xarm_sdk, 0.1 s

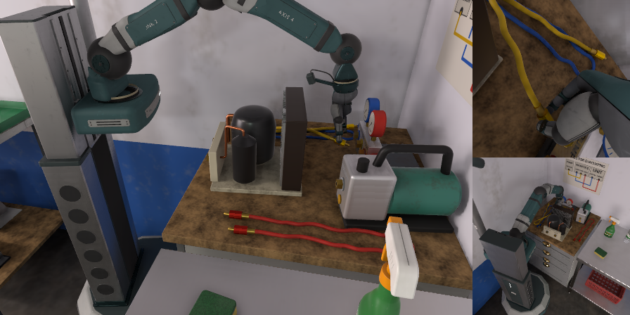R 686 -131 290, -4 -60 -80, 30 76 -58, 4, tips 16 34 123, 16 60 126, 7 45 63. Base. Camera 402 -918 735, 0 85 -53, 100 -1 -2
arm.set_servo_cartesian([686.3, -130.8, 290.2, -143.9, 8.3, 164.5])
arm.set_gripper_position(33)
arm.move_thumb(16.3, 33.7, 123.0)
arm.move_index(16.4, 60.1, 125.5)
arm.move_middle(6.7, 44.7, 62.9)
base.move(0.0, 0.0, 0.0)

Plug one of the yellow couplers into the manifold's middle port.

arm.set_servo_cartesian([686.2, -130.7, 290.3, -144.0, 8.2, 164.6])
arm.set_gripper_position(0)
arm.move_thumb(15.4, 60.7, 111.0)
arm.move_index(21.5, 27.9, 108.4)
base.move(0.1, 0.0, 0.0)
